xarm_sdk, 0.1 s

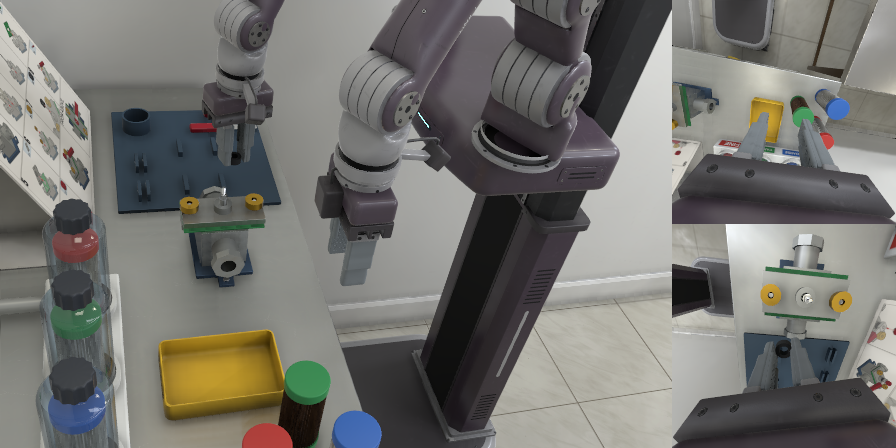R 428 5 1000, 1 -1 -100, 96 28 0, 22. L 357 367 1112, 0 0 -100, -2 100 0, 43. Base. Camera 607 945 1698, -28 -71 -65, -96 25 14
right.set_servo_cartesian([427.5, 4.6, 1000.0, 179.9, 0.6, 106.3])
right.set_gripper_position(196)
left.set_servo_cartesian([356.7, 367.2, 1111.8, 179.8, -0.3, -179.1])
left.set_gripper_position(389)
base.move(0.0, 0.0, 0.0)

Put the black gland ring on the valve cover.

right.set_servo_cartesian([443.5, 47.2, 1019.1, 179.5, -0.2, 95.8])
right.set_gripper_position(4)
left.set_servo_cartesian([356.9, 367.2, 1111.7, 179.8, -0.3, -179.1])
base.move(-0.1, 0.0, 0.0)
